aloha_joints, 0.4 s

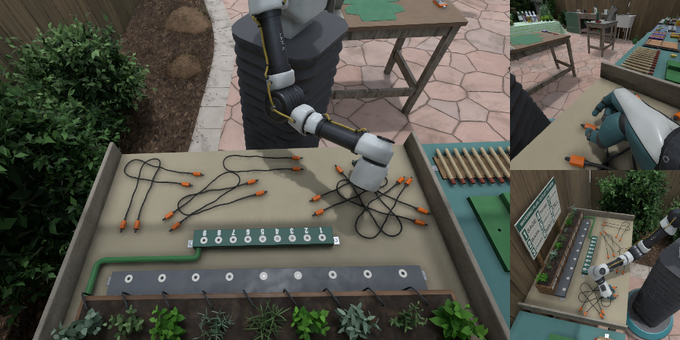R joints 22 16 78 66 -104 -38, 416 -190 42, -49 30 -82, 53 85 -1, 15, tips 15 26 124, 15 68 125, 6 44 74, -10 40 66, -21 39 60. Torso joints 455. Base. Camera 500 -787 758, -39 41 -83, 77 64 -4
[0.388, 0.287, 1.358, 1.143, -1.810, -0.663, 0.15, 0.015, 0.026, 0.124, 0.015, 0.068, 0.125, 0.006, 0.044, 0.074, -0.010, 0.040, 0.066, -0.021, 0.039, 0.060, 0.455, 0.000, 0.000, 0.000]

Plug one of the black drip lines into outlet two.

[0.387, 0.285, 1.353, 1.136, -1.803, -0.672, 0.16, 0.015, 0.026, 0.125, 0.015, 0.068, 0.125, 0.006, 0.044, 0.073, -0.010, 0.040, 0.066, -0.021, 0.039, 0.059, 0.455, 0.000, 0.000, 0.000]
